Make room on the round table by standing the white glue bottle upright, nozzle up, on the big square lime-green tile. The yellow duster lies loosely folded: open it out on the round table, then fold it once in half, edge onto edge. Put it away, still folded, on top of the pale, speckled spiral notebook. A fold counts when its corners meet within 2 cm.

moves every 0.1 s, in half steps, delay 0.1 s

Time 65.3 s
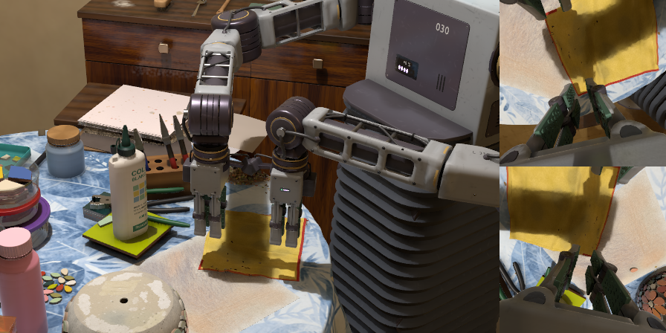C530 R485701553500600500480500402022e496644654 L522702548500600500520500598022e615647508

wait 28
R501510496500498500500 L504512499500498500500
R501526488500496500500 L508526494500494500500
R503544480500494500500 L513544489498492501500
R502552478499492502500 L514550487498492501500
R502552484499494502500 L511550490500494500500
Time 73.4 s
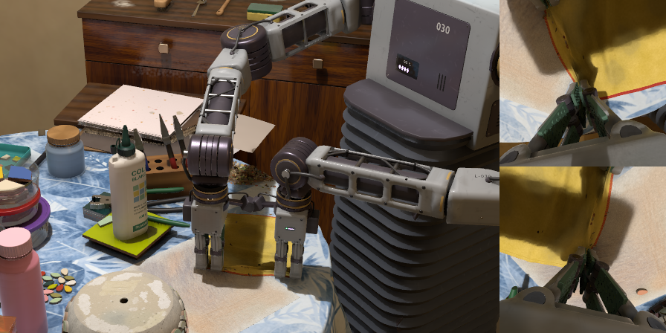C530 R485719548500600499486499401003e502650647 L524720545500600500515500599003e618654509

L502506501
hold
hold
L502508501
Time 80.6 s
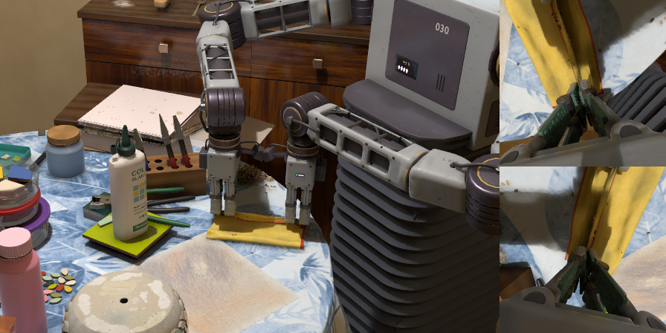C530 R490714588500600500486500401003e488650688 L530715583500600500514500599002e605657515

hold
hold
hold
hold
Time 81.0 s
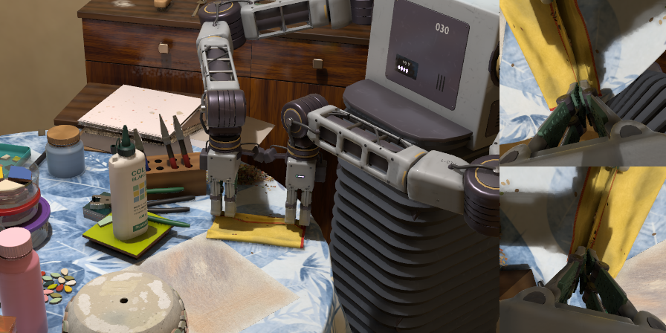C530 R490715589500600500486500401003e488650689 L531716584500600500514500599002e605658516

hold
L502498501
hold
hold
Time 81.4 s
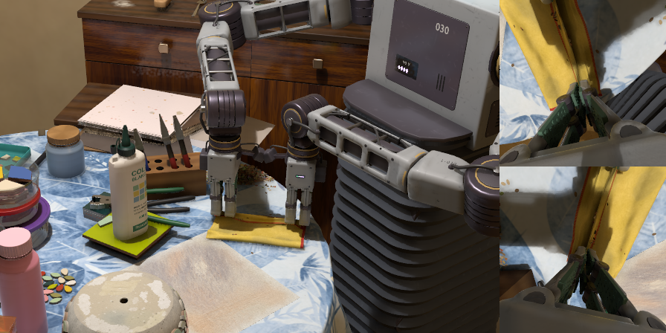C530 R490715589500600500486500401003e488650689 L531716584500600500514500599002e605658516

hold
hold
hold
hold
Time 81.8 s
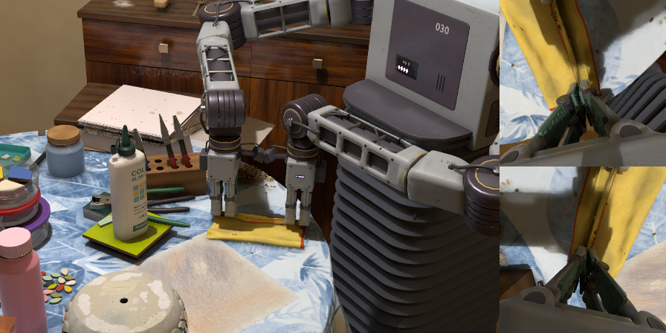C530 R490715589500600500486500401003e488650689 L531716584500600500514500599002e605658516

hold
hold
hold
hold
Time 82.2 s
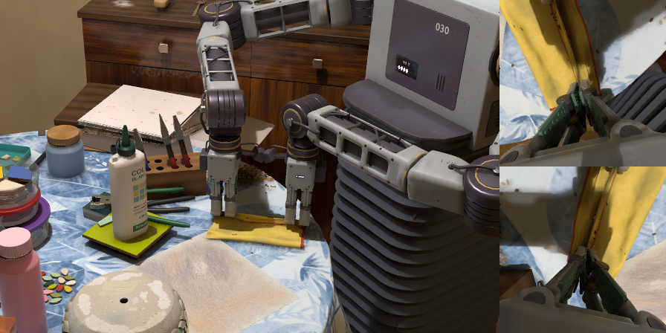C530 R490715589500600500486500401003e488650689 L531716584500600500514500599002e605658516

hold
hold
hold
hold
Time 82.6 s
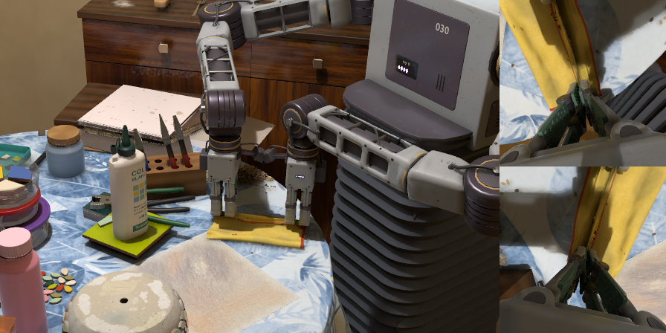C530 R490715589500600500486500401003e488650689 L531716584500600500514500599002e605658516

hold
hold
hold
hold
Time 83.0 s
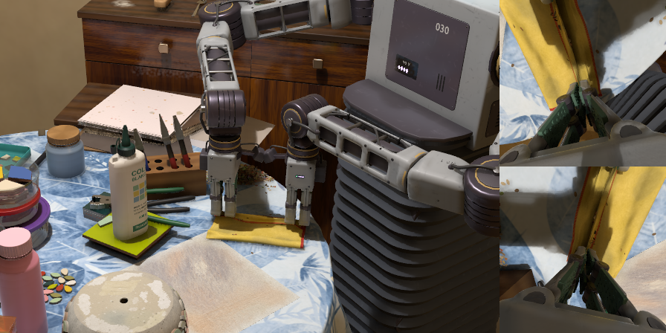C530 R490715589500600500486500401003e488650689 L531716584500600500514500599002e605658516

hold
hold
hold
hold
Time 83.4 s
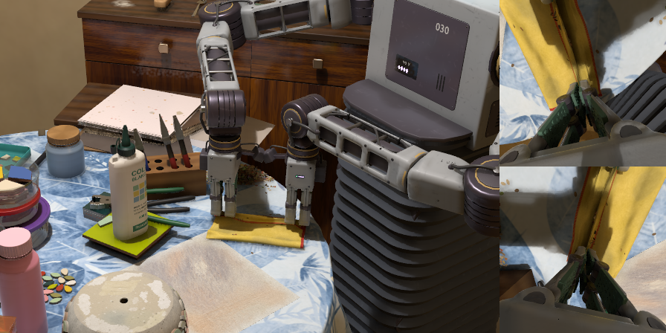C530 R490715589500600500486500401003e488650689 L531716584500600500514500599002e605658516

hold
hold
hold
hold
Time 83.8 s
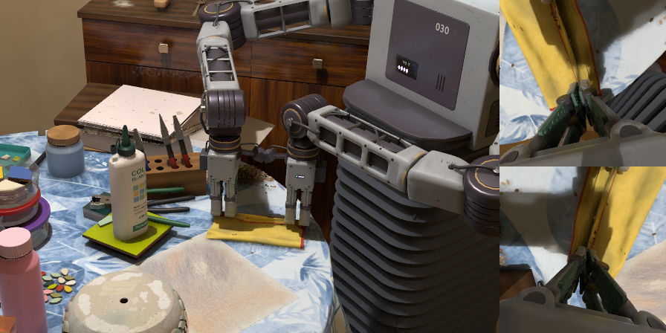C530 R490715589500600500486500401003e488650689 L531716584500600500514500599002e605658516

hold
hold
hold
hold
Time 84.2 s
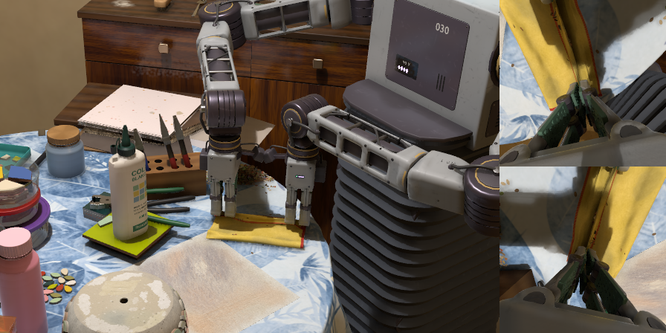C530 R490715589500600500486500401003e488650689 L531716584500600500514500599002e605658516

hold
R502500507 L503500505
R505504512 L503502511
R506508518 L503504519501502498500
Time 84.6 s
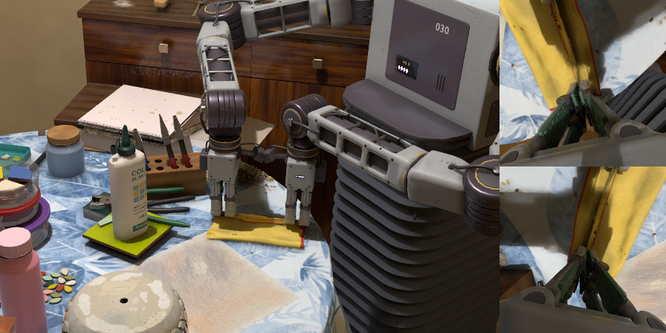C530 R491715589500600500486500401003e488650689 L531716584500600500514500599002e605658516

R508508518500500500521 L505504522498502499521
R505504514 L504502517
L503500511500500500500
R504496501
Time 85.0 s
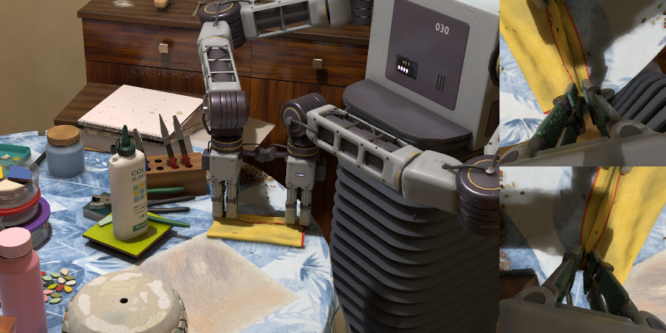C530 R491717593500600500485500401023e488651693 L531718588500600499515501599019e603659517

R504496501
R504496509 L502498507
R504498517 L504498516
R506498526 L506498526
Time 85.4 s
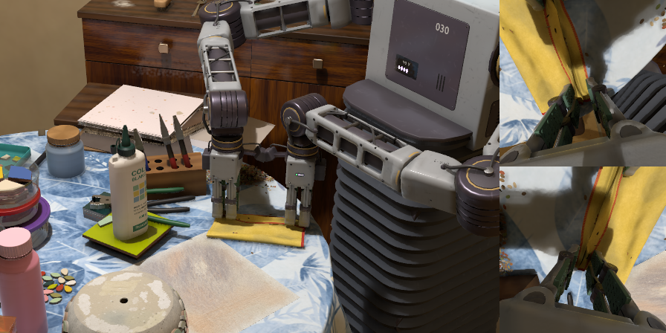C530 R492717593500600500485500401024e488651693 L531718589500600500515500599023e602659518

R506494533 L506494533
R505480528 L505482528
R503464519 L505466520
R504446509e496478507 L503446511
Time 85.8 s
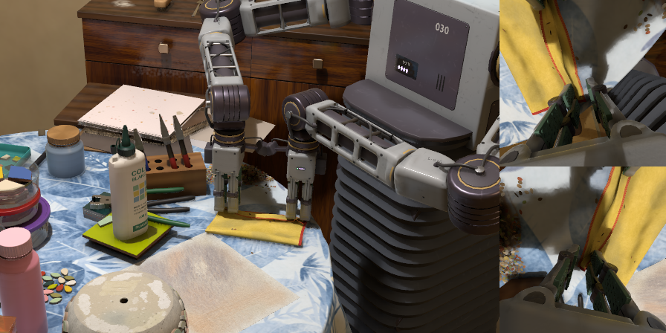C530 R492716599500600500486500401024e488650699 L532717595500600500515500599023e600660520

R504438501500502500510e495472497 L506434502500500500537
R503444488500516500500 L517428482
R506458479500530500500 L528428462
R508464471502536501500 L537430445e545464462
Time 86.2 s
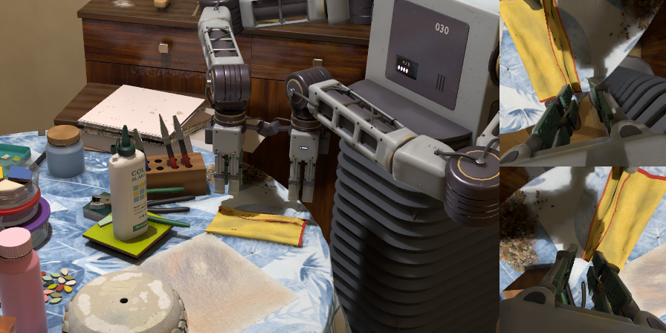C530 R493705600500600500481500402034e487646700 L533705595500600499515500599038e599655519

R508466471502538501500 L541438438500498500500
R505470472500538500500 L542452432500492500500
R500480475500538500500 L544464427500486500500
R498488483500536500500 L543472420501482498500
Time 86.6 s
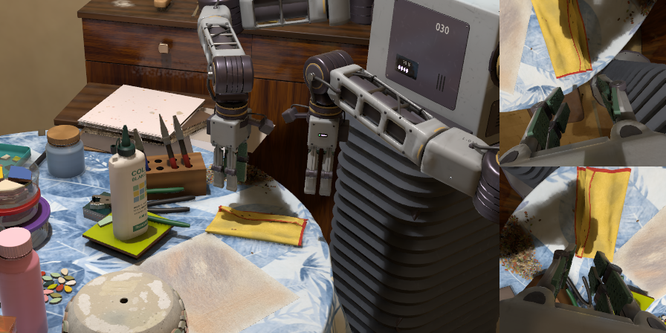C530 R494699594500600500456500410034e486644694 L541692583500600500512500599060e610649511

R499492489500536500500 L544476418501482498500
R498496491499536502500 L543480420499484498500
R498498491499538502500 L541480422498484499500
R496500493500538500500 L535482435500486500500e568482486
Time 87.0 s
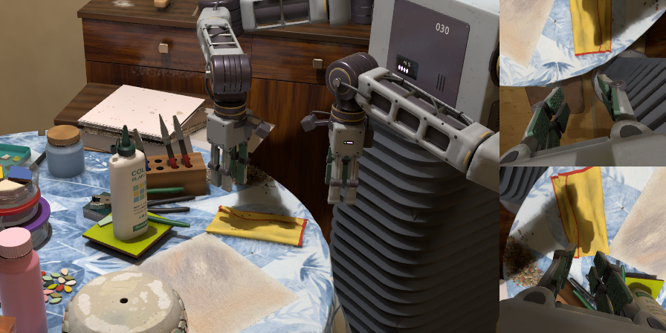C530 R493697590500600500434500425034e487645691 L549687566500600500500500600060e628646504

R496498493500538500500 L527484451500490500500e552484491
R496500493500538500500 L515490475498494499500e524490496
R496502493500536500500 L506496493
R494502492500536500500
